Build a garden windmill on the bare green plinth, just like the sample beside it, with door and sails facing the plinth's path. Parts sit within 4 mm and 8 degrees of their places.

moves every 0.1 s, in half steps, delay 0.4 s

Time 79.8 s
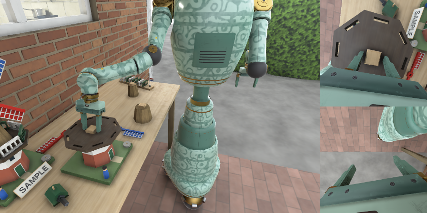C531 R646631536500600500400500506110e620576468 L425620405493597475404501528058e490555455

L503452522502502501500
L507442547503504499500
L515452575503504497500
L518470597505504497500e544514506
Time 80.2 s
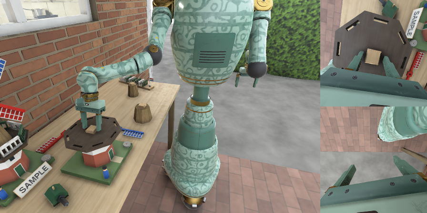C531 R646631536500600500400500506110e620576468 L425618406493597475404501528058e491555455

L519484606505504497500e540520511
L521492608506504496500e534518511
L522502611506504496500e527518513
L520504610505504497500e521516513
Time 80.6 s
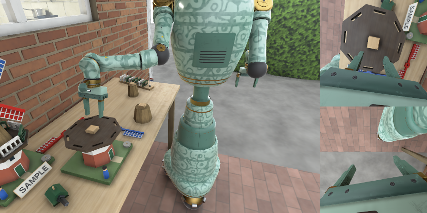C531 R646631536500600500400500506110e620576468 L427608418493597477405501531058e499553453

L519508612505506497500e516518514
L520510610506506496497e509518516
L520512610506504496507e505520516
L521512608505504497497e501520517
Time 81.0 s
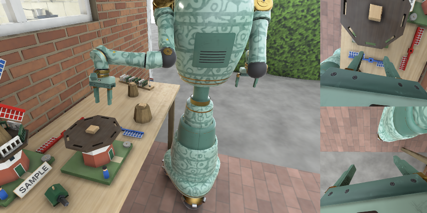C531 R646631536500600500400500506110e620576468 L432607441494598479406501534058e507558456

L522514611505504497500e496524520
L522514611505504497496e490524522
L521516608505504497500e485526525
L519518608503506497497e480528529
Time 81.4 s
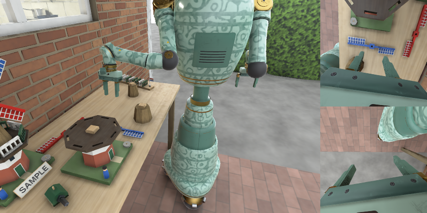C531 R646631536500600500400500506110e620576468 L436609465495598482407502537055e510562459

L519518608503506497500e476532534
L521518608505504497500e475532538
L521518608505504497500e475534542
L519518608505504497495e473534550
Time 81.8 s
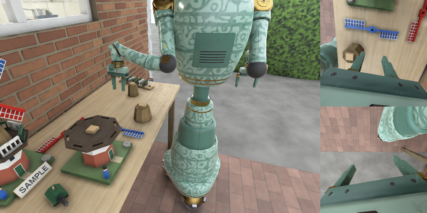C531 R646631536500600500400500506110e620576468 L441612488495599485408501540047e508567464

L521518608505504497500e475534555
L521518608505506497500e478534560
L521518606e480534565
L519518606503504499495e483532570
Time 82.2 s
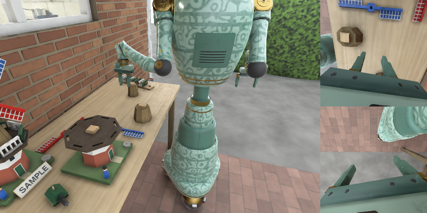C531 R646631536500600500400500506110e620576468 L445617512496599488410502543042e503574472

L521520608505506497500e484528573
L521520608505506497497e486524573
L521520606504504499500e488518574
L520518604504504499500e487514571
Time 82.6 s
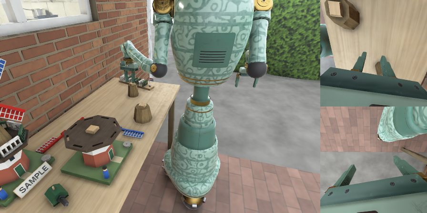C531 R646631536500600500400500506110e620576468 L449621535497600490411502546037e498582485

L520520604504504499500e485510571
L520522604504504499495
L522522604505506497500
L520522604507506498500
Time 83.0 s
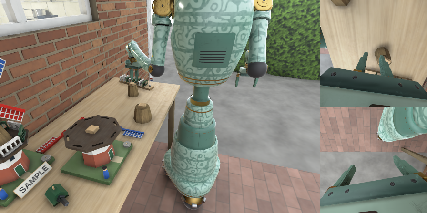C531 R646631536500600500400500506110e620576468 L454626558498600493413502550034e495587502

L519524606506504500500
L520526604504504499500
L521530602504504499500
L519532595506504500500
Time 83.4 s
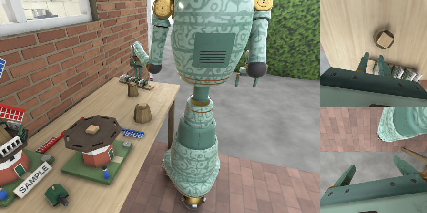C531 R646631536500600500400500506110e620576468 L458631581499600496415502553029e491588518

L514532570507504498500
L509528543
L504516520
hold
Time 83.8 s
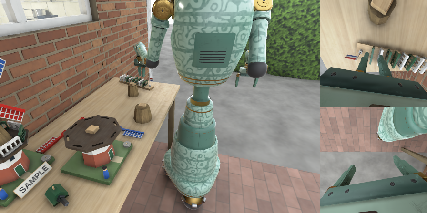C531 R646631536500600500400500506110e620576468 L462637604499600498417501555029e487586535

hold
hold
hold
hold
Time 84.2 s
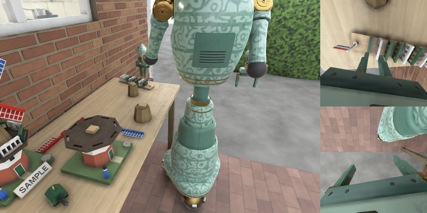C531 R646631536500600500400500506110e620576468 L464642612500600500417500556029e484583543

hold
L488512504
L477524507499498502500
L477538507499496502500
L482546504500496500500
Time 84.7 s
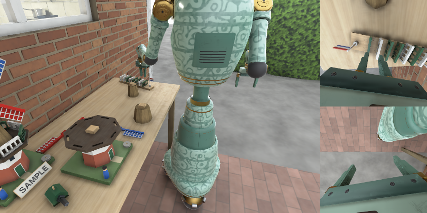C531 R646631536500600500400500506110e620576468 L464642612500600501417500556029e484583543

L491544503
L497534501
L500518500
hold
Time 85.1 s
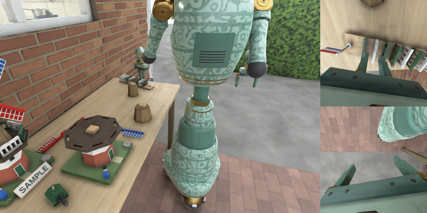C531 R646631536500600500400500506110e620576468 L460649613499600500416500555029e482581545

L500500500
L500500500502500501472
hold
hold
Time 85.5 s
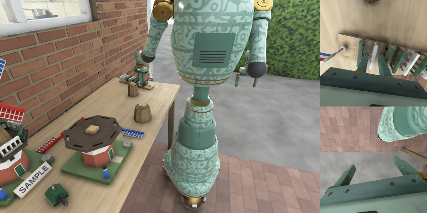C531 R646631536500600500400500506110e620576468 L459655613500600500416500555029e481580548

hold
hold
hold
L500482500
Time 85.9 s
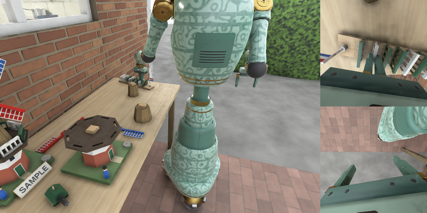C531 R646631536500600500400500506110e620576468 L459655613499600501416499555007e481580547

L500462500
L499444497499498502500
L494430492498494499500
L474432470498486499500
L455442447498480499500
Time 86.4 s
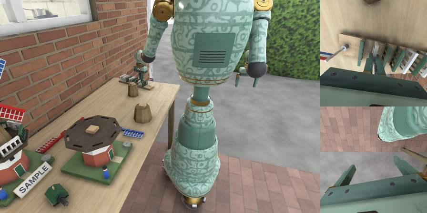C531 R646631536500600500400500506110e620576468 L459652613499600501416499554007e481580547

L441454430498476499500
L436464421498474499500e499510460
L433470418498472499500
L433474418498472499500
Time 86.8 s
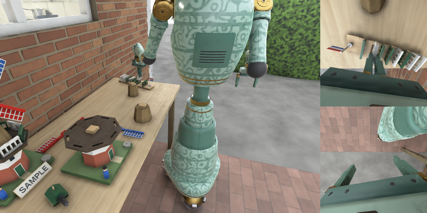C531 R646631536500600500400500506110e620576468 L455638609499600501412498548007e481582543

L431476418498474499500
L429480417500474500500
L429480417500474500500
L431480416498472499500
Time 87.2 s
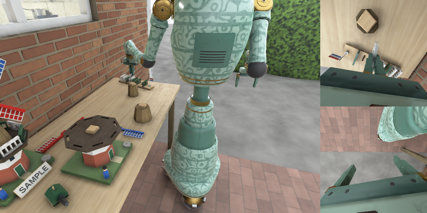C531 R646631536500600500400500506110e620576468 L441630593499600501405499530007e481584533

L434482414498472499500
L434482413500474500500
L440482410500474500500
L446482408498474499500
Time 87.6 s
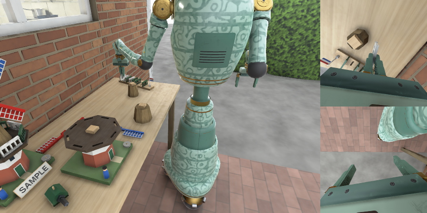C531 R646631536500600500400500506110e620576468 L426625575499600501401499511007e477584525

L453480406497474501500
L459478404499474502500e491494470
L466478400500474500500
L473478398498474499500
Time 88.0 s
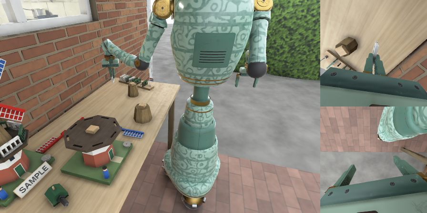C531 R646631536500600500400500506110e620576468 L413621555500600501400500490007e473583518

L481478394498474499500
L490478393500474500500e501490446
L500478394500474500500e503480415
L506478394498474499500e508464389
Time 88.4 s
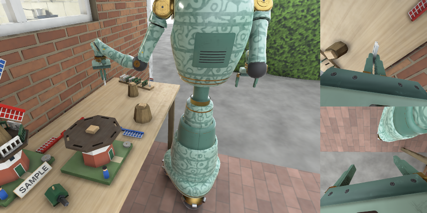C531 R646631536500600500400500506110e620576468 L404616534499600501404500471007e470581511

L512476394500474500500e514454382
L519476394500472500500e526456399
L527478395501472498500e534468425
L531478401501474498500e539480446
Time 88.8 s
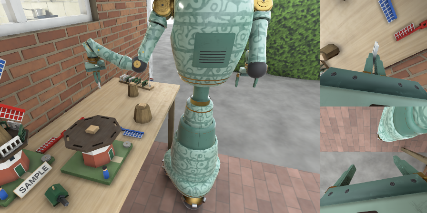C531 R646631536500600500400500506110e620576468 L403611511499600500412499453007e470579497

L538480401500474500500e543484453
L541480402500474500500e546482456
L541482402500474500500e547482461
L542484400501474498500e543482466
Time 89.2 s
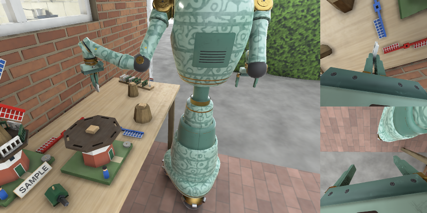C531 R646631536500600500400500506110e620576468 L407606488499600501424500436007e476570476

L544488401501474498500e541484472
L544492401498474499500e539486477
L544498401498474499500e533490484
L543506405498474499500e527494490
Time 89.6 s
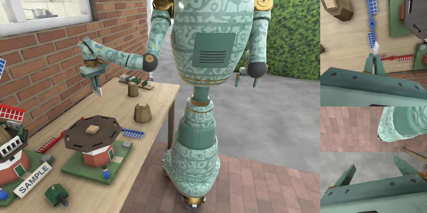C531 R646631536500600500400500506110e620576468 L416602467499600501438500422007e486566466

L539524408498474499500e520500498
L536540419500476500500e511508506
L524548447498480499500
L512544477498486499500
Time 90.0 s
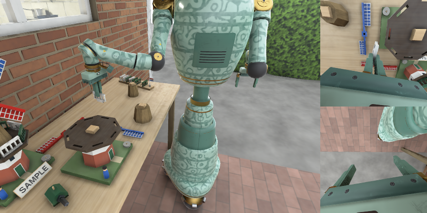C531 R646631536500600500400500506110e620576468 L426601445499600501455501411007e494563461

L502526494
hold
L499500502
hold
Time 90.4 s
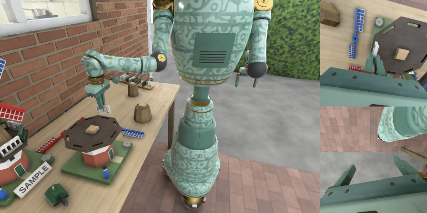C531 R646631536500600500400500506110e620576468 L432609430499600501470501405007e497564462

hold
hold
hold
hold
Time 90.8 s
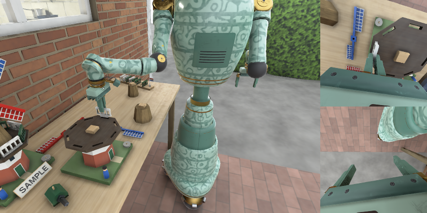C531 R646631536500600500400500506110e620576468 L432611430499600501471500404007e497565463

L500500500497498501500
hold
L502504501
L502506501498500499500
L502508501
L500510500
L500510500
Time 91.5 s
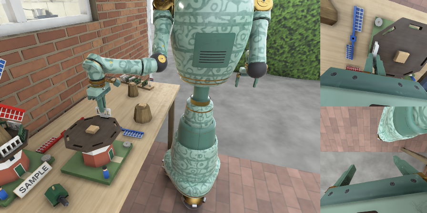C531 R646631536500600500400500506110e620576468 L432611430499600500472499404007e497565463

L500510500
L500510500
L500508500
hold
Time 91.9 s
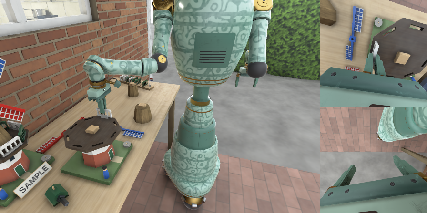C531 R646631536500600500400500506110e620576468 L432613430499600499472498404007e497566463

hold
L500502500500500500519
hold
L500500500
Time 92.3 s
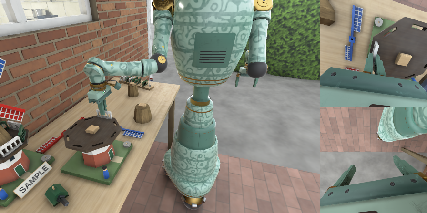C531 R646631536500600500400500506110e620576468 L432615430499600499472498404007e497567464

hold
hold
hold
L500482500
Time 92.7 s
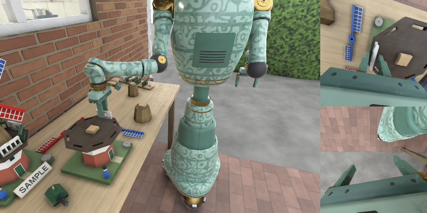C531 R646631536500600500400500506110e620576468 L432616430499600499472498404026e497567464

L501466504
L500458519500508500500e506496496
L499460542500516500500e508502501
L500478574501524498500e516510510
L500500599501528498500e521520520
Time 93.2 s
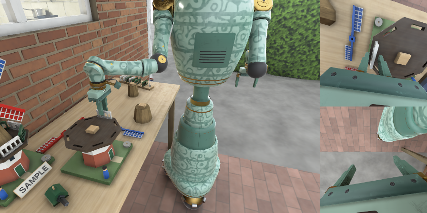C531 R646631536500600500400500506110e620576468 L432613430499600499472498404026e498566464

L499514609501530498500e518526527
L500522612503530499500e513528532
L500526612503532499500e509530535
L500530612503532499500e506532540
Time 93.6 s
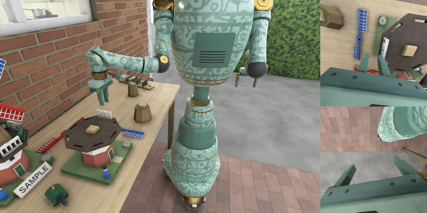C531 R646631536500600500400500506110e620576468 L432607442499600498459498409026e500567464

L501530610503530499500e502530543
L501530610500530500500e500530544
L502530608500532500500e500528544
L505528609502532501500e497526546
